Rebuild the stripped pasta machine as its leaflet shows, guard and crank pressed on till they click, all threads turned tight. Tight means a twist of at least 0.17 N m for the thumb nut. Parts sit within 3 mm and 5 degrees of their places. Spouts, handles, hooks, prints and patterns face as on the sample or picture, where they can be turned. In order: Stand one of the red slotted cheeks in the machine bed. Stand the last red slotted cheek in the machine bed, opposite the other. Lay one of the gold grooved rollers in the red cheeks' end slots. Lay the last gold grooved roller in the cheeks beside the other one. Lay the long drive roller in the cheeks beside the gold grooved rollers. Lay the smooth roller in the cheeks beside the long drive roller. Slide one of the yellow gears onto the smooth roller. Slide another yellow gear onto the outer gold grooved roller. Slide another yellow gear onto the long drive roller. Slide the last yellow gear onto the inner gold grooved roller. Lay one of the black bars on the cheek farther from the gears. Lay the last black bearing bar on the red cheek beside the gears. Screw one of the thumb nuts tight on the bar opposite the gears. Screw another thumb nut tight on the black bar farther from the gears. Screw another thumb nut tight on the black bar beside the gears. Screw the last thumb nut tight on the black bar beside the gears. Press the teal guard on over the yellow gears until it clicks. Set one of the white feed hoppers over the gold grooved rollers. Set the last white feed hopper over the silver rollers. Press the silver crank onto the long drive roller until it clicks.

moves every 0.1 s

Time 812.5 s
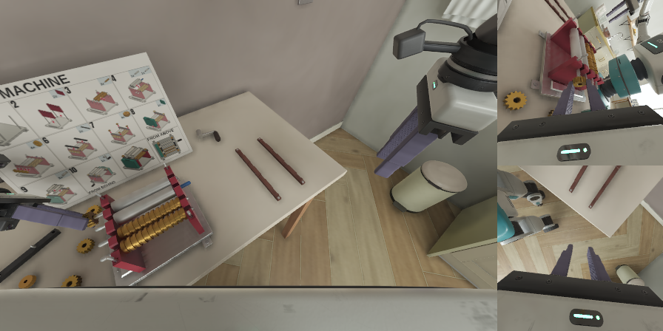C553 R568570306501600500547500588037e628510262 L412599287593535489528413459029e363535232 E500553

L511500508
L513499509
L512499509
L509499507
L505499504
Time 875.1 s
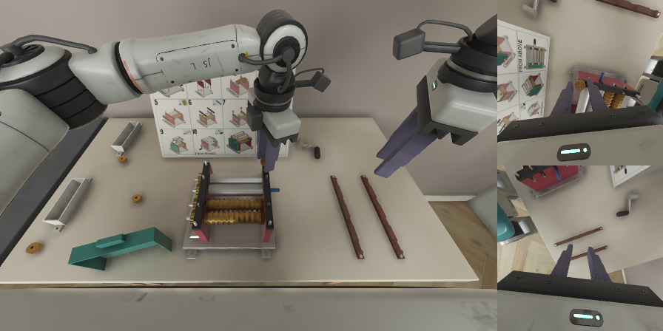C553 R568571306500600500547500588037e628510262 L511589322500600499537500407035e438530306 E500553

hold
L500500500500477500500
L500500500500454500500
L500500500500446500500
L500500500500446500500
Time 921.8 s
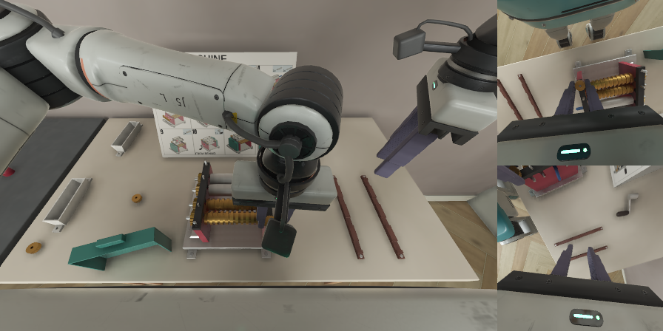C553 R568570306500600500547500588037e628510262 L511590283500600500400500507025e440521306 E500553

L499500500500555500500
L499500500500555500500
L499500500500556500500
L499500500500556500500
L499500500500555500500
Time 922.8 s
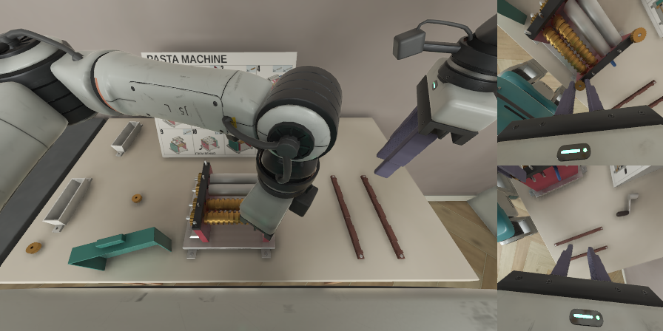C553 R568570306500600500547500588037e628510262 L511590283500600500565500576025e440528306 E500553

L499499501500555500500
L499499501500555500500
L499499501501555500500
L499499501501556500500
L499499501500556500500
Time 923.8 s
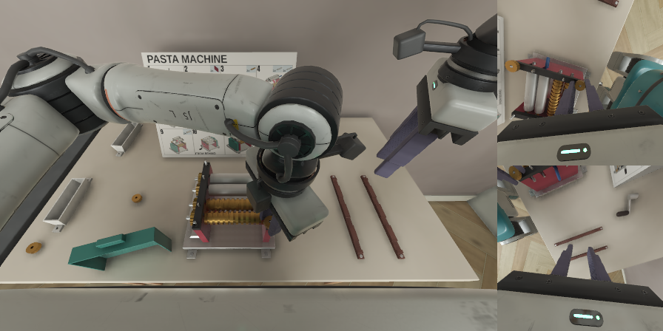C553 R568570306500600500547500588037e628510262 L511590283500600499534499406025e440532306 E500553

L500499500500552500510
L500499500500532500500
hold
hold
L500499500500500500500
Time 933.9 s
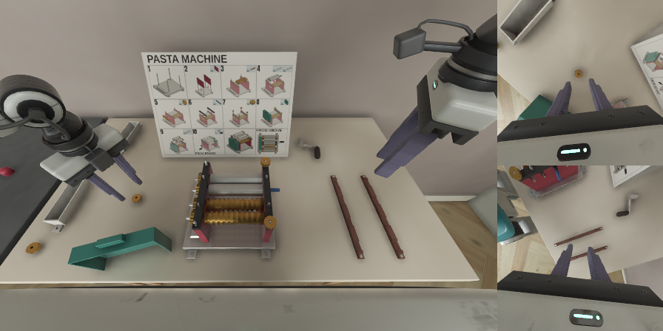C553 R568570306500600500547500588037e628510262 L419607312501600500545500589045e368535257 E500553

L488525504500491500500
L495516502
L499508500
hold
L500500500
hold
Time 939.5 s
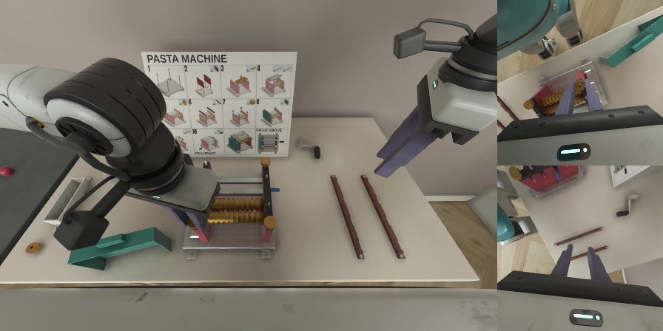C553 R568570306500600500547500588037e628510262 L473588283500600500403500525024e399524294 E500553

hold
hold
L501501500500525500500
L501501500500549500500e500502501
L501501500500558500500
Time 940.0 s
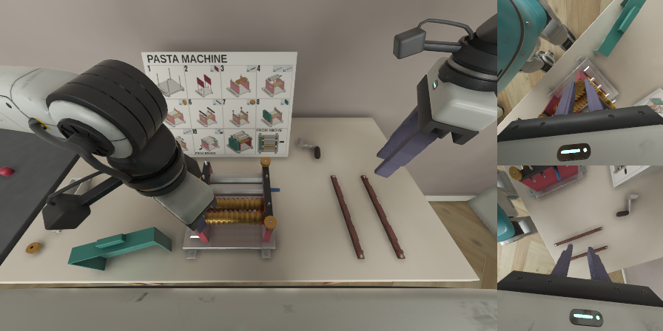C553 R568570306501600500547500588037e628510262 L473589283500600500425500566024e399524294 E500553

L501501500500559500500
L501501500500560500500
L501501500500560500500
L500501500500559500500
L500501500500559500500e500504500
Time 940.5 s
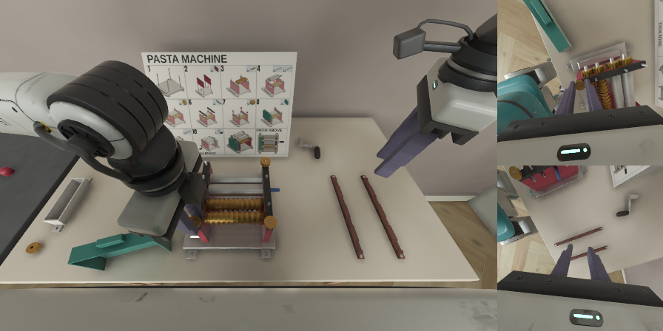C553 R568570306501600500547500588037e628510262 L473589283500600500526500597024e400528295 E500553

L500501500500559500500
L500501500500559500500
L500501500500560500500
L500501500500560500500
L500501500500559500500e501505501
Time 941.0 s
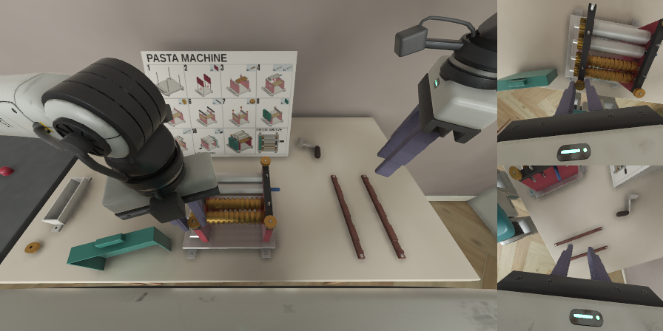C553 R568570306500600500547500588037e628510262 L473588283500600500598500519024e400531295 E500553

L500501500500559500500
L500501501500559500500
L500501501500559500500
L500501501500559500500e500503500
L500501501500559500500
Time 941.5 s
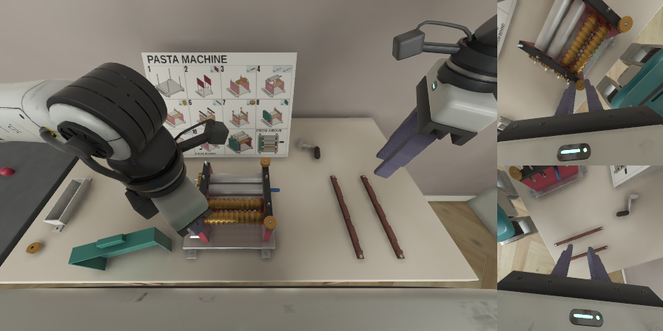C553 R568571306501600500547500588037e628510262 L473589283500600500560500420024e400535295 E500553

L500501501500559500500
L501501501500555500511
L501501501501534500500
L501501501500512500500
L501501501500502500500
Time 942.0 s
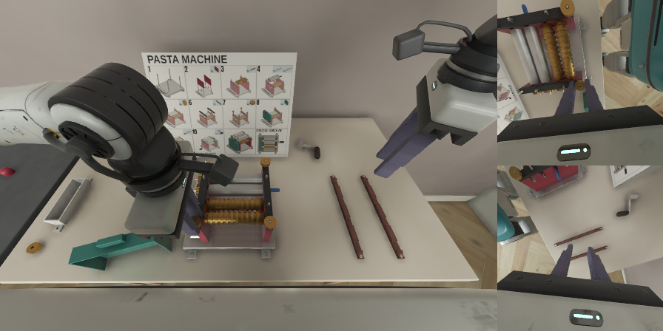C553 R568571306501600500547500588037e628510262 L473589283500600500500500400032e401537295 E500553

hold
hold
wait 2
L499500500500477500500
L499500500500454500500
L500500500500445500500e500494500
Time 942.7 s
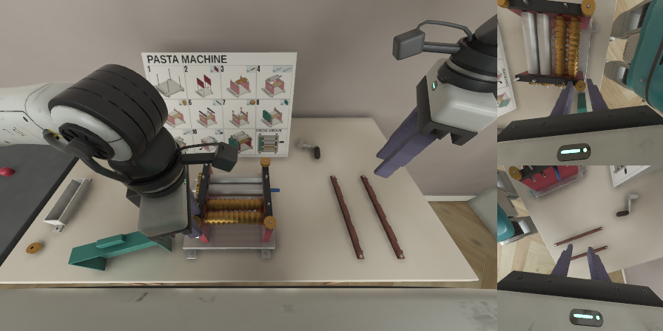C553 R568571306500600500547500588037e628510262 L473589283500600500534500406035e400536295 E500553

L500500500500445500500
L500500500500445500500
L500500499500445500500e499493500
L500500500500445499500
L500500500500445499500
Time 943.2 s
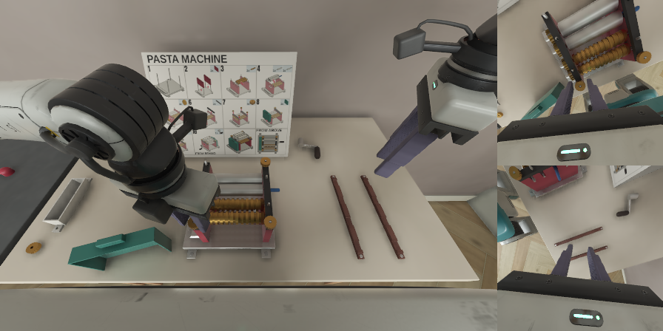C553 R568570306500600500547500588037e628510262 L473589283500600500598500481035e400533295 E500553

L500500500500445500500
L500500500499445500500
L500500500499445500500e499494499
L500500500500445500500
L500500500501445500500
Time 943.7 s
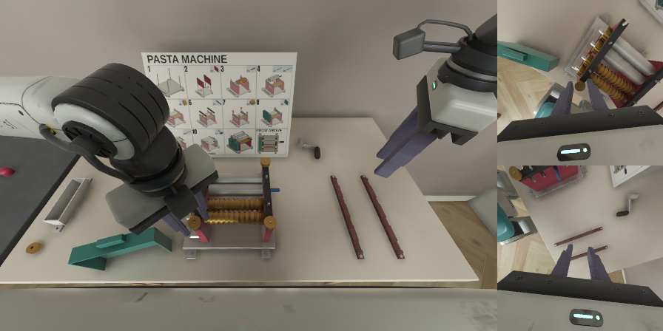C553 R568570306501600500547500588037e628510262 L473589283499600499573501568035e400530295 E500553

L500500500500446499500
L500500500500446499500e499493498
L500500500500445500500
L501500500500445500500
L500500500500445500500e500494499
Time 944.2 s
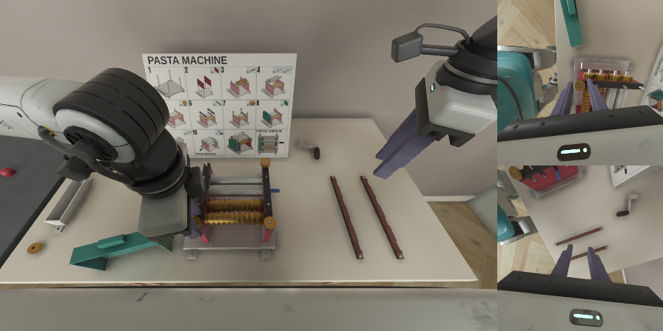C553 R568571306501600500547500588037e628510262 L473590283500600500469500595035e399528295 E500553

L500500500500445500500
L500499500500445500500
L500499500500445500500e499493499
L500500500500445500500
L500500500500445500500
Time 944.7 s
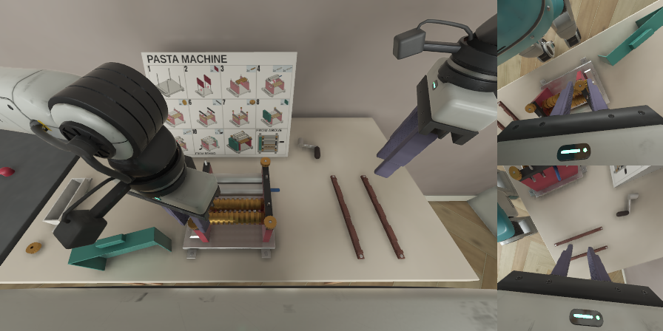C553 R568570306500600500547500588037e628510262 L473589283500600500402500521035e399524294 E500553

L500500500500445500500e499493499
L500501500500445500500
L500500500500445500500
L500500500500446500500e499491498
L500500500500449500500
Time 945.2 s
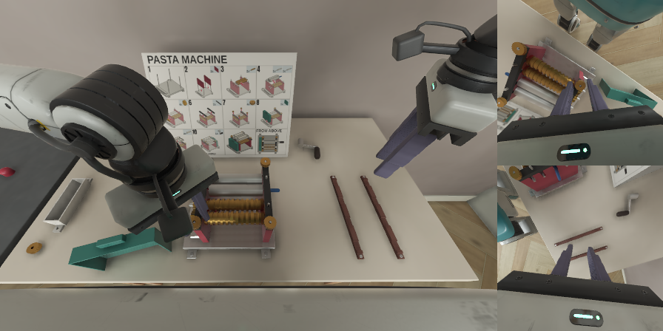C553 R568571306501600500547500588037e628510262 L473589283500600500432500427035e399520293 E500553

L500500500500468500500
L500500499500489500500
L500500500
L500500500500500500465
hold
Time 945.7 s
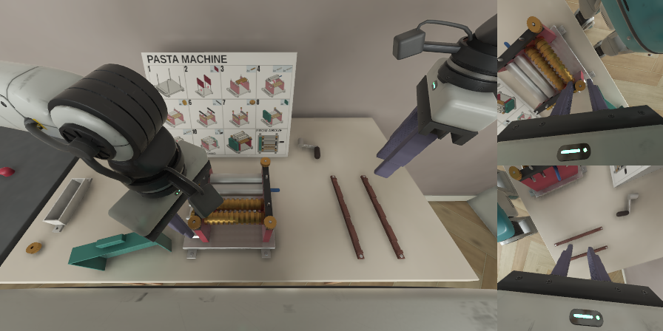C553 R568571306500600500547500588037e628510262 L473589283500600500456500410035e399519293 E500553

hold
hold
hold
hold
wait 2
L500500500500523500500
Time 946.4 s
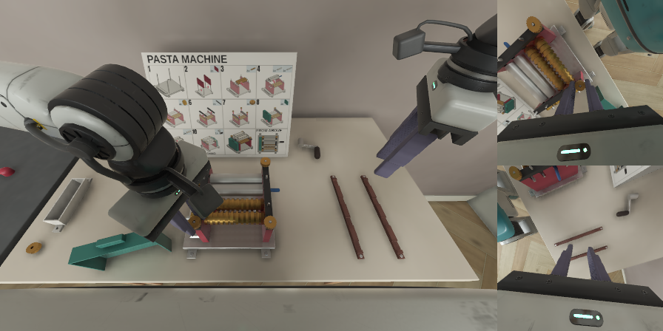C553 R568571306501600500547500588037e628510262 L473589283500600500452500412024e399519293 E500553

L500500500500546500500
L500500500500555500500
L500500500500555500500
L500500500500555500500
L500500500500555500500e500502500
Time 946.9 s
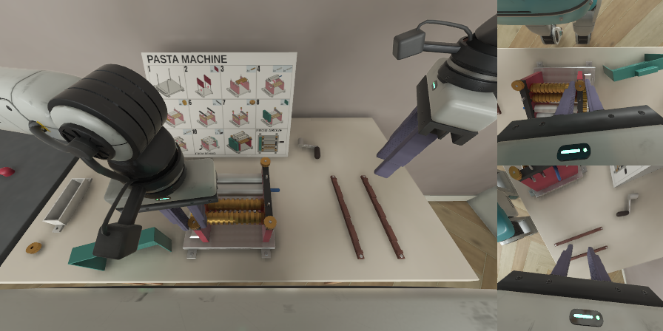C553 R568570306501600500547500588037e628510262 L473589283500600500400500496024e399523294 E500553

L500500500500555500500
L500500500500555500500
L500500500500555500500
L500500500500555500500
L500500500500555500500
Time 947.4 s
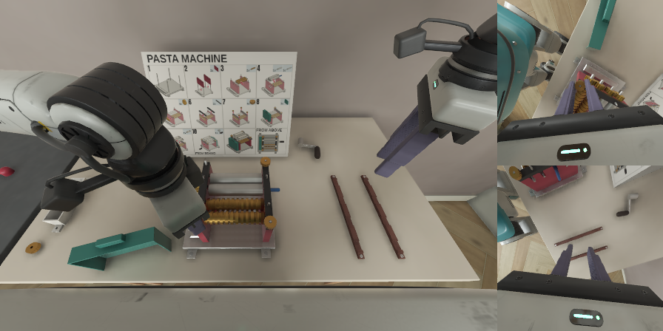C553 R568570306500600500547500588037e628510262 L473589283500600500446500584024e399526294 E500553

L500500500500555500500
L500500500500555500500e502504501
L500500500500555500500
L500500500500555500500
L500500500500555500500
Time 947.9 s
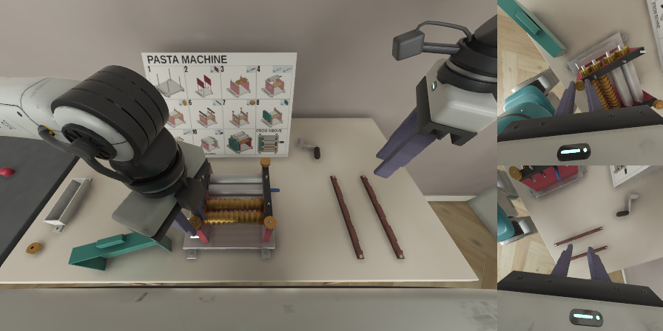C553 R568571306501600500547500588037e628510262 L473590283500600500545500589024e399530295 E500553

L500500501500555500500e499502500
L500500501500554500500
L500500501500554500500
L500500501500555500500
L500500501501555500500
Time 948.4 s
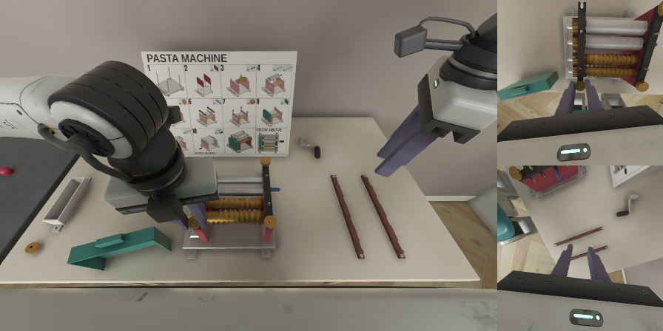C553 R568570306500600500547500588037e628510262 L473589283500600499598500517024e400532295 E500553

L500500501501555500500
L500500500500555500500e501501500
L500500500500555500500
L500500500500555500500
L500500500500555500500
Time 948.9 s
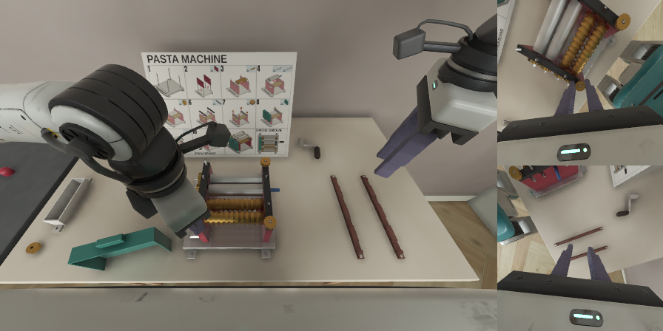C553 R568570306501600500547500588037e628510262 L473589283500600500557500418024e400535295 E500553

L500500500500555500500
L500500500500551500511
L499500500500532500500
hold
L499500501500502500500
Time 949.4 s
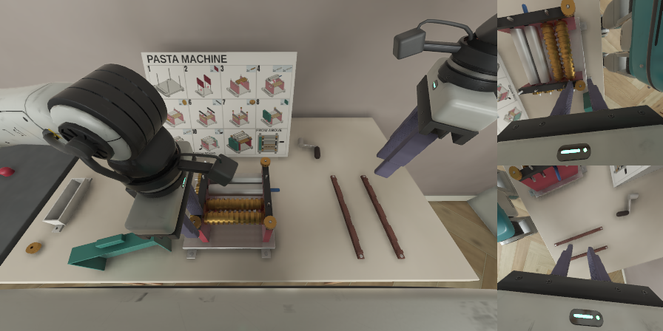C553 R568570306500600500547500588037e628510262 L473589283500600500501500400035e400537295 E500553

hold
hold
hold
L500500499500477500500
L500500499500454500500e501494500
L500500500500445500500
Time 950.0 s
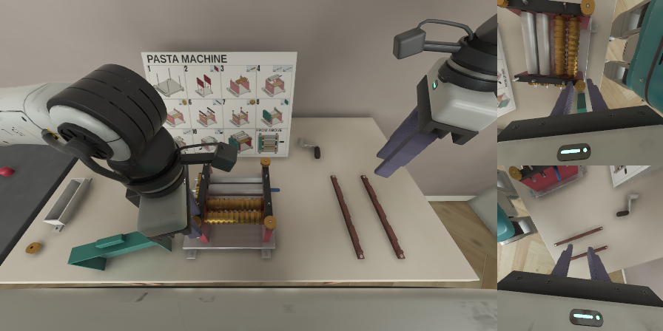C553 R568570306501600500547500588037e628510262 L473589283500600500533500406035e400536295 E500553

L500500500500445500500
L500500500500445500500
L500500500500445500500e501494500
L501500500500445500500
L500500500500445500500
